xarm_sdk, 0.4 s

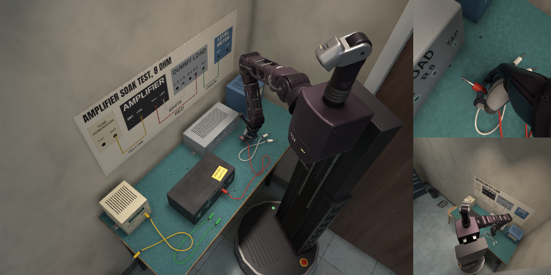R 119 -373 36, 59 5 -81, -74 -37 -56, 3, tips 15 27 90, 15 49 92, 5 38 53, -8 35 47, -18 35 43. Base. Camera 607 447 1234, -21 -59 -78, -94 35 -2
arm.set_servo_cartesian([118.6, -372.7, 36.2, -145.3, -10.5, -70.8])
arm.set_gripper_position(32)
arm.move_thumb(14.9, 27.4, 90.1)
arm.move_index(15.2, 48.5, 91.6)
arm.move_middle(5.3, 37.6, 52.6)
arm.move_ring(-8.0, 35.1, 46.9)
arm.move_little(-18.3, 35.2, 43.1)
base.move(0.0, 0.0, 0.0)

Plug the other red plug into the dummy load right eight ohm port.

arm.set_servo_cartesian([126.0, -378.7, 37.1, -145.3, -9.8, -70.1])
arm.set_gripper_position(0)
arm.move_thumb(16.5, 43.4, 81.8)
arm.move_index(19.2, 33.4, 80.7)
arm.move_middle(5.3, 37.1, 53.2)
arm.move_ring(-8.1, 35.2, 46.7)
arm.move_little(-18.1, 35.3, 43.2)
base.move(0.1, 0.1, 0.0)
